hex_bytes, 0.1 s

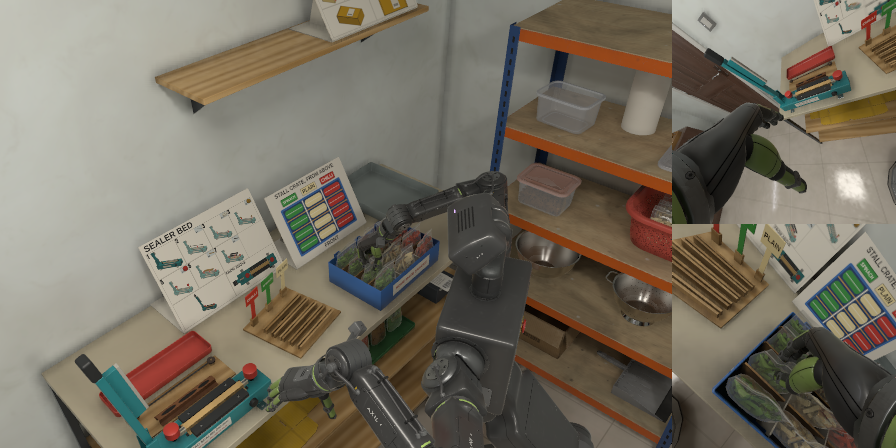R 68 1255 1446, 8 99 -7, -88 11 46, 6, tips 15 36 124, 23 57 125, 5 57 125, -10 40 66, -21 39 59. L -99 1016 749, 0 100 0, 93 0 -37, 96, tips 15 12 123, 21 -106 124, 4 -106 125, -13 -107 122, -28 -104 102. Base. Camera 1361, -2 60 80, 100 4 0

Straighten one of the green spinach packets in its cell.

8017FD7F1800800800AA9800800800800800800800800800800800800800800800800800800800800800000800800800800800800800800800800800800800800800800800800
